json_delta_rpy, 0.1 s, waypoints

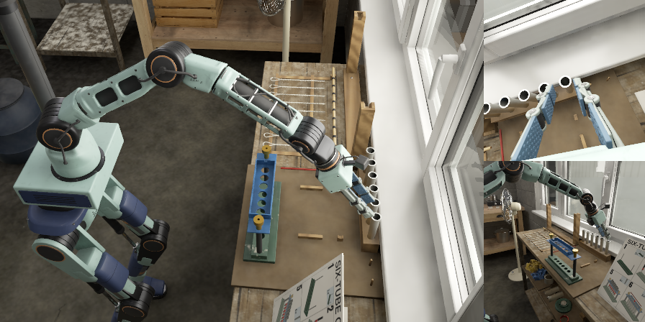R 825 -66 998, 59 -4 -81, -7 -100 -1, 36. Base. Camera 637 -850 2017, -11 66 -74, 99 12 -4

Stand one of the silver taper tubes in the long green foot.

{"arm": {"position": {"x": 5.3, "y": 1.3, "z": -0.3}, "rotation": {"roll": -0.1, "pitch": -1.3, "yaw": -0.5}, "grip": 0.25}, "base": {"forward": 0.3, "left": 0.5, "turn_left": 0.0}}
